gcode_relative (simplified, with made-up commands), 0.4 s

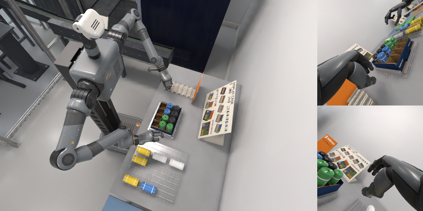R 456 -208 184, 68 26 -69, 61 32 73, 51, tips 17 13 124, 27 81 125, 6 80 125, -13 41 66. L 414 228 129, 30 -30 -91, -65 63 -42, 20, tips 17 -29 123, 25 -65 124, 6 -65 124, -13 -40 66. Base. Camera 535 -560 1275, -11 47 -88, 97 26 2

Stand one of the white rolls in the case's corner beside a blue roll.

T1 G91 G1 X0.7 Y-30.1 Z-13.8 A-14.8 B-0.6 C7.8 S50.7
